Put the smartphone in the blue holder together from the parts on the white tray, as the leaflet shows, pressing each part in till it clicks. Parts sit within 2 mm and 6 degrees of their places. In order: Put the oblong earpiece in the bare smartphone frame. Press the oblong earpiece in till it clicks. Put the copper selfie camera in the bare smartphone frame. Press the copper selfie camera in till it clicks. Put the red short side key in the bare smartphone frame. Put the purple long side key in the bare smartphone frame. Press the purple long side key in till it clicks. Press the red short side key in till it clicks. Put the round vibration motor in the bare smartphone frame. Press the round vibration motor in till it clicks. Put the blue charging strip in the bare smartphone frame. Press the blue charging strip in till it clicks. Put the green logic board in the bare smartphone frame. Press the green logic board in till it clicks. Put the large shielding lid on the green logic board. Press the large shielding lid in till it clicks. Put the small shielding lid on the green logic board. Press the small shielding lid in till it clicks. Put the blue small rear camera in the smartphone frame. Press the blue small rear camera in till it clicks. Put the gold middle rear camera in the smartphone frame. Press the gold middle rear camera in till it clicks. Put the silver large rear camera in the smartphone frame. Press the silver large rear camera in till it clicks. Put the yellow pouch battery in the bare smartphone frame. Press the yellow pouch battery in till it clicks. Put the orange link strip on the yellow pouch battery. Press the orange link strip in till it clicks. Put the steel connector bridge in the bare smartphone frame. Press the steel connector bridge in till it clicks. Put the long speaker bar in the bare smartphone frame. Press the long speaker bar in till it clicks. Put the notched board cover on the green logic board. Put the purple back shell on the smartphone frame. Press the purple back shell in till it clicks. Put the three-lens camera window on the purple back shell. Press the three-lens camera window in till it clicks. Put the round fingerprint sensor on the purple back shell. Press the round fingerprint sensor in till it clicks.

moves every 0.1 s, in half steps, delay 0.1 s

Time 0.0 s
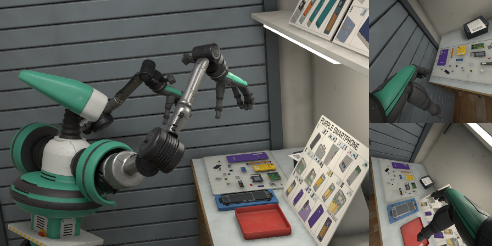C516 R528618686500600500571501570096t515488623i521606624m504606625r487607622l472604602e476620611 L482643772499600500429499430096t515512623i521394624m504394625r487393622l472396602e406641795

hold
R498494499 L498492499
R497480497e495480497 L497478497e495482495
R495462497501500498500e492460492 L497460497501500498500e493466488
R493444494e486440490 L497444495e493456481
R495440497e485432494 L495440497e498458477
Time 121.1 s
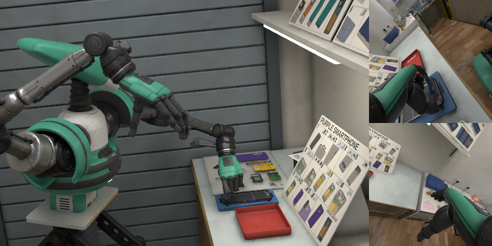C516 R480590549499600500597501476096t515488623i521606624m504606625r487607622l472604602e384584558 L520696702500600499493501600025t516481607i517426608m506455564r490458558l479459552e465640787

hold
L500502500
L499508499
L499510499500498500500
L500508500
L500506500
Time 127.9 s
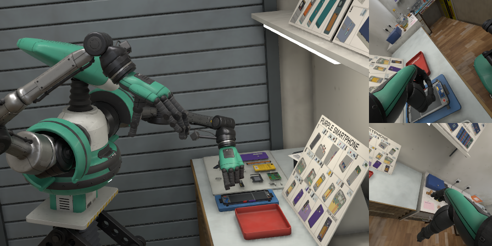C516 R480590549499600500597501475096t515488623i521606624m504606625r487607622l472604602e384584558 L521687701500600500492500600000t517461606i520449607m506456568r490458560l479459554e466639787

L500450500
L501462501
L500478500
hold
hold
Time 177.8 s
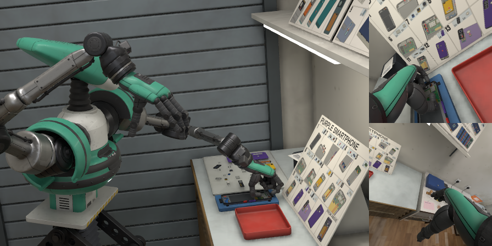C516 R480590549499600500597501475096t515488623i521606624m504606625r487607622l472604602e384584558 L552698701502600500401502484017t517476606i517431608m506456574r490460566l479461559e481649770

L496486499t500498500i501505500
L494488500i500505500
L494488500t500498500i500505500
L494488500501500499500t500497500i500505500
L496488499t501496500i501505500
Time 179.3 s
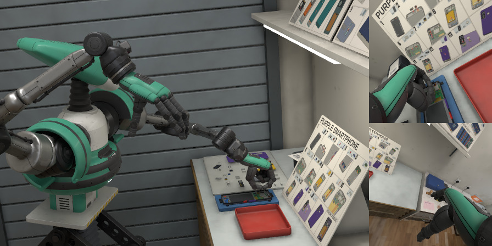C516 R480590549499600500597501476096t515488623i521606624m504606625r487607622l472604602e384584558 L550692701505600500401505484000t517460607i519448609m506456574r490460566l479461559e480647772

L500490500m500500497r500500497l500500498
L500492500m500500497r500500497l500500497
Li500502498m500500497r500499497
Lm500500497l500499498
hold
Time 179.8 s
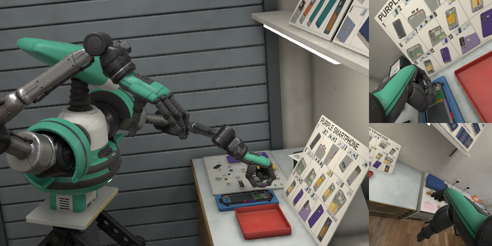C516 R480590549499600500597501475096t515488623i521606624m504606625r487607622l472604602e384584558 L550690701505600500401505484000t518461606i519449608m506456571r490460562l478461556e481647772

hold
Lt503498500i500498502r500500499
Lt522488500i497481511m499502513r500502505l501501501
Lt538473494i498443511m497478548r499496535l501502515
Lt540460483i504425496m496426552r494456558l494484542
Lt522455472i508434479m498394517r490402533l484442543
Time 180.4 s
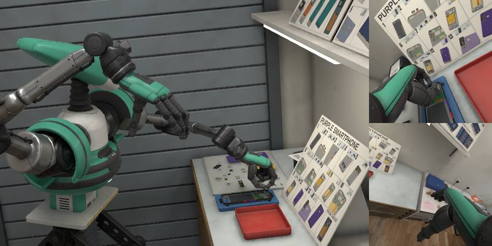C516 R480590549499600500597501475096t515488623i521606624m504606625r487607622l472604602e384584558 L550690701505600500401505484000t540449607i516424620m506457590r491462573l479462560e481647772

Lt499459471i508468482m501415483r493408503l478420513
Lt488474482i505489491m502461477r500447482l487440490
Lt491490493i501502502m501491492r502487491l497476487
Lt497506505i495519515m500515511r501506504
Lt496521512i491551526m499571519r502543516l502517510
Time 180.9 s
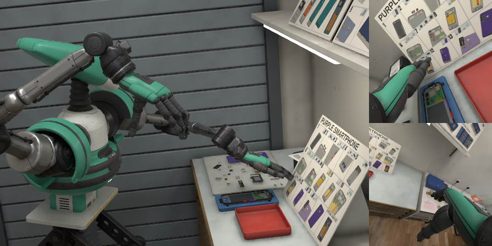C516 R480590549499600500597501476096t515488623i521606624m504606625r487607622l472604602e384584558 L550690701505600500401505484026t556396574i526361602m504349604r483362604l460383591e481647772

Lt487535512i493578519m501600487r505585497l511559508
Lt475544503i497567506m502580458r506583460l516574478
Lt474538495m503535458r505548451l513553458
Lt481524495i501513497m501507481
Lt491509496i501504499l503501486
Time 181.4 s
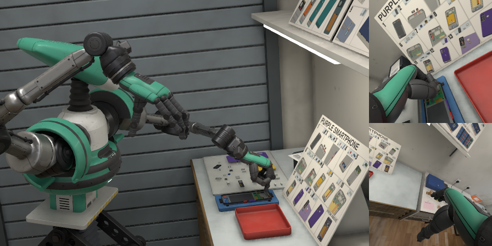C516 R480590549499600500597501476096t515488623i521606624m504606625r487607622l472604602e384584558 L550690701505600500401505484000t532444584i516447626m506455583r489459579l475460575e481647772

Lt498503499m500500495r500500494l501500496
L503502500500502500500t498503499i500503499
L507506498500506503500
L511510497500508506500i500501500m500500499
L514510497500510506500
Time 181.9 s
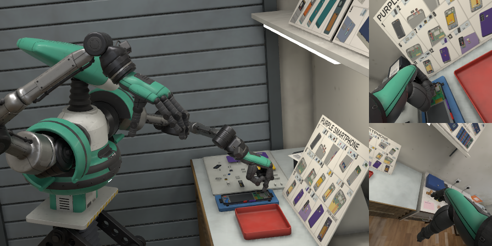C516 R480590549499600500597501475096t515488623i521606624m504606625r487607622l472604602e384584558 L550691701504600500401504485000t522455580i517452624m506456575r490460566l478461560e481647772

L514510497499508504500
L513510498499508504500
L508506497
hold
L500500500500502500500
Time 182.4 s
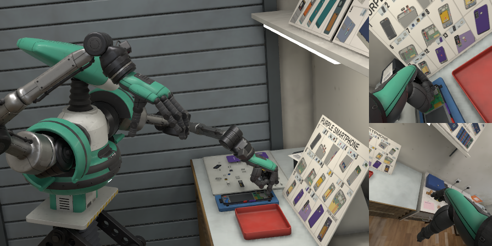C516 R480590549499600500597501475096t515488623i521606624m504606625r487607622l472604602e384584558 L553693700500600500400500492000t521456580i517452625m506456575r490460566l478461560e482647771

hold
hold
hold
L500502500
L500506500
L500508500500498500500
